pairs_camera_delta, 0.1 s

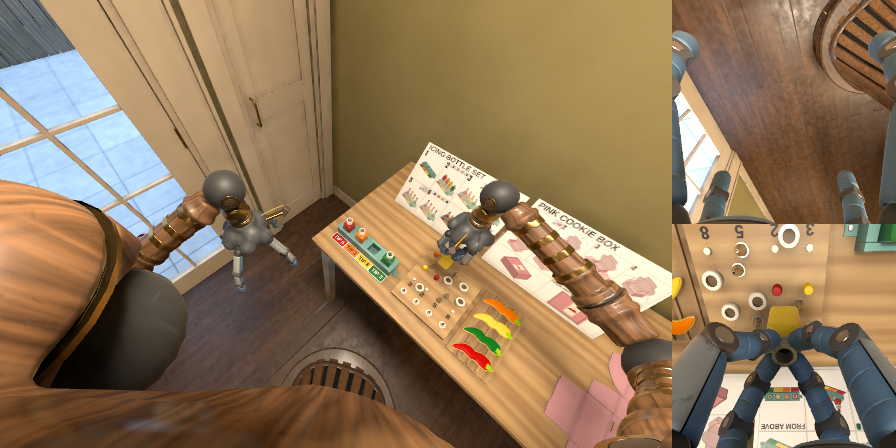R 398 93 834, 1 56 83, 5 -83 56, 18, tips 0 -19 179, 20 0 178, 0 19 179, -18 0 178. L -230 88 744, 0 56 83, 96 24 -16, 195, tips 0 110 179, 110 0 179, 0 -110 179, -110 0 179. Base. Camera 935, 0 -56 -83

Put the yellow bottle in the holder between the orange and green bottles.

R: position x=-48 y=-22 z=+1 rotation rx=+0.2 ry=-0.3 rz=-0.2 grip=-15 thumb thumb_x=+0 thumb_y=+15 thumb_z=-8 index index_x=-22 index_y=+0 index_z=-13 middle middle_x=+0 middle_y=-22 middle_z=-13 ring ring_x=+21 ring_y=+0 ring_z=-13 | L: position x=+0 y=+0 z=+0 rotation rx=+0.1 ry=+0.0 rz=+0.0 | base forward=+0 left=+0 turn_left=+0.0
